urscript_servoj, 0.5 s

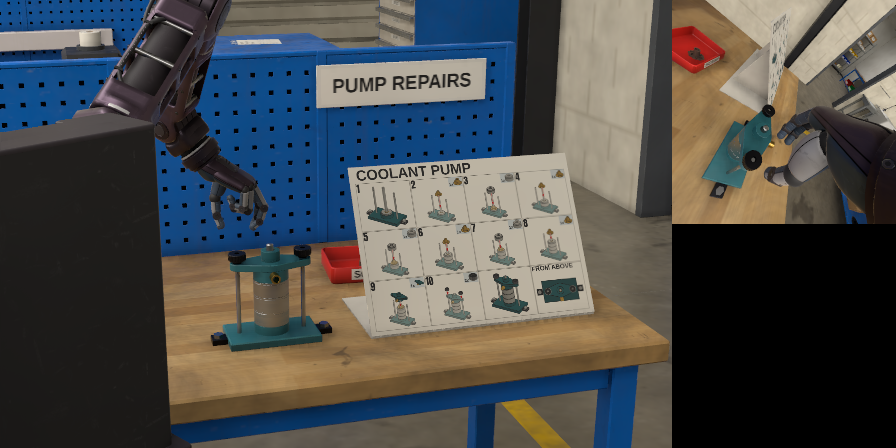R joints -12 135 -39 110 101 -62 142, 239 -543 214, 0 0 -100, -70 -72 0, 40, tips 13 13 104, 20 65 105, 5 65 105, -8 34 55, -18 33 50. Torso joints 677. Base. Camera -1015 493 712, 67 -68 -30, -71 -70 0
servoj([-0.2060, 2.3635, -0.6777, 1.9151, 1.7599, -1.0854, 2.4778])
rq_move(128)
set_thumb([0.013, 0.013, 0.104])
set_index([0.020, 0.065, 0.105])
set_middle([0.005, 0.065, 0.105])
set_ring([-0.008, 0.034, 0.055])
set_little([-0.018, 0.033, 0.050])
set_torso([0.677])
set_base([0.000, 0.000, 0.0000])

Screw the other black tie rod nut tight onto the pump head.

servoj([0.0590, 2.3625, -0.8020, 2.0829, 1.4698, -1.0431, 2.3096])
rq_move(129)
set_index([0.020, 0.066, 0.105])
set_little([-0.017, 0.033, 0.050])
set_base([0.000, 0.000, -0.0001])
